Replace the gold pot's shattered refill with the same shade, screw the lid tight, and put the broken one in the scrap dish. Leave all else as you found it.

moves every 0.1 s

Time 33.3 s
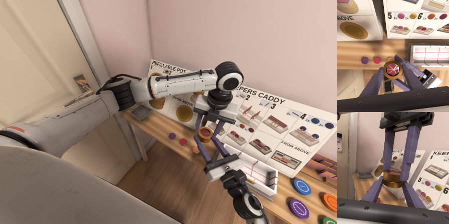C547 R537615325466500594594500534058e579609189 L539610321500600500594500466059e465557320

L499500500500447500500
L499500500500447500500e500503499
L500499500500446500500e499497501
L500499500500446500500e498494502
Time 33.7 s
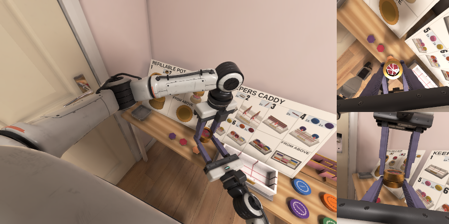C547 R537615325466500594594500534058e578609189 L539610321500600500589500545059e465556320

L499499500500446500500
L499500500500448500500
L499500500500458500500
L500500500500470500500
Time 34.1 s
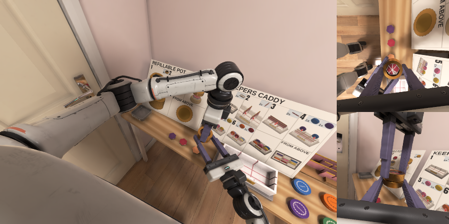C547 R537615325466500594594500534058e578609189 L539610321500600500541500591059e465558320

L499499500500484500500
hold
L499500500500499500500
R501500500
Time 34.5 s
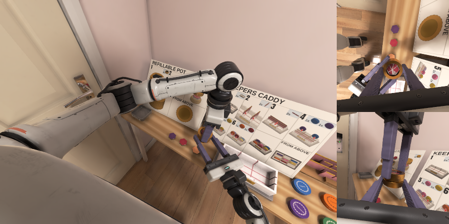C547 R537615325466500594594500534058e579609189 L539610321500600500531500595059e465559319

hold
L500500500500501500514
L500500500500501500509
hold
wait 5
